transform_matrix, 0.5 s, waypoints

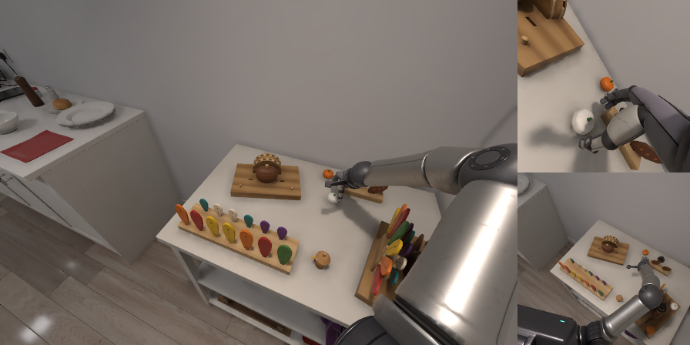R 457 -499 909, 0 0 -100, 85 -53 0, 63, tips 13 1 104, 20 77 106, 5 77 105, -9 34 55. Base. Head -24 43. Camera 126 -37 1458, 67 -30 -68, -41 -91 0
matrix: 0.527 0.850 -0.003 0.457 0.850 -0.527 -0.001 -0.499 -0.002 -0.002 -1.000 0.909; gripper: 0.063; thumb: 0.013 0.001 0.104; index: 0.020 0.077 0.106; middle: 0.005 0.077 0.105; ring: -0.009 0.034 0.055
base: 0.000 0.000 0.000
head: -0.427 0.746

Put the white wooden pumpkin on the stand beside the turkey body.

matrix: 0.527 0.850 -0.003 0.458 0.850 -0.527 0.000 -0.499 -0.002 -0.002 -1.000 0.871; index: 0.020 0.077 0.105; ring: -0.009 0.034 0.056
